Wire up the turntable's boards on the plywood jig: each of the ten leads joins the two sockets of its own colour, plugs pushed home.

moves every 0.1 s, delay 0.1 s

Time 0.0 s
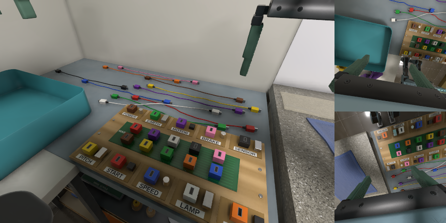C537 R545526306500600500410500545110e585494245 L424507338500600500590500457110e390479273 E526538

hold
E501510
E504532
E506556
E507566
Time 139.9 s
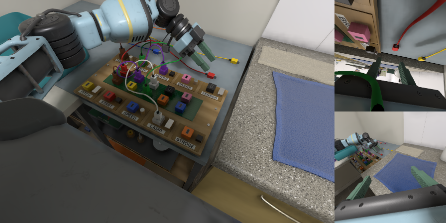C554 R609539257466541585593500537110e609524136 L534584360571559462547500588047e435548333 E528555

hold
hold
L502503501500500501481
L503506501
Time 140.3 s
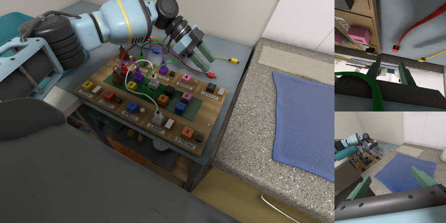C554 R609539257466541585593500537110e609524136 L534585361571559462547500588047e436548333 E528555

L505509501500500500500
L506511501
L507512500
L506513501
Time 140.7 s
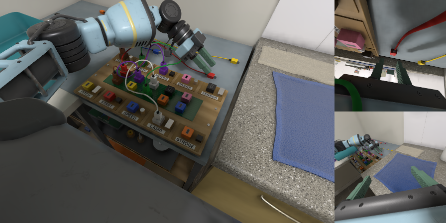C554 R609539257466541585593500537110e609524136 L536589361571559462547500588028e439550333 E528555

L504513500
L503513500
L501510500
L501505500
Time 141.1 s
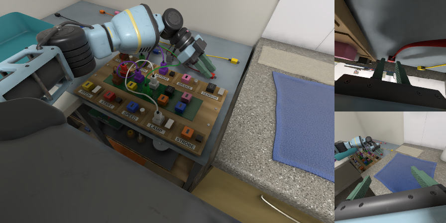C554 R609539257466541585593500537110e609524136 L538594361571559462547500588028e441553332 E528555

L500502500
hold
L500500500500500500471
hold
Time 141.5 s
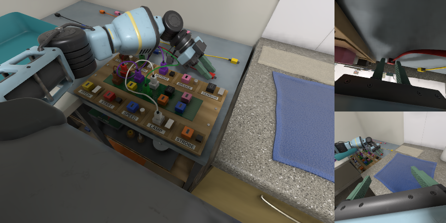C554 R609539257466541585593500537110e609524136 L538595361571559462547500588019e441553332 E528555

hold
hold
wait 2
L499486500505502499500
L499470500512504498500
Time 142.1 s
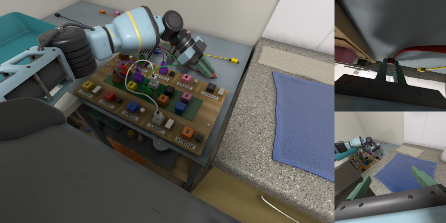C554 R609539257466541585593500537110e609524136 L538595361571559462547499588016e441553332 E528555

L498454500520507497500e483470504
L496446498527511497500e483462504
L494442498532513497500
L492442498533514498500
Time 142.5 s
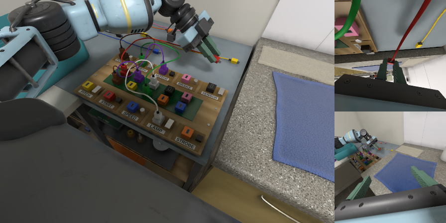C554 R609539257466541585593500537110e609524136 L536571360570568477559464573016e433538334 E528555

L489442497533515500500
L486443495532516502500e485463495
L480446492532516503500e482463493
L474450490531517505500
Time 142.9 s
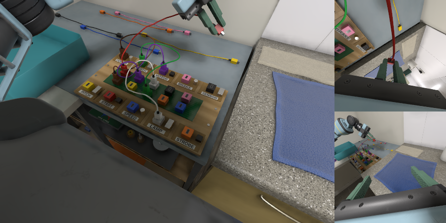C554 R609540257466541585593500537110e609525137 L532550359566575494571441538016e428527333 E528555

L466462487528516507500
L462470486524514506500
L467487488515509504500
L477498491506504502500
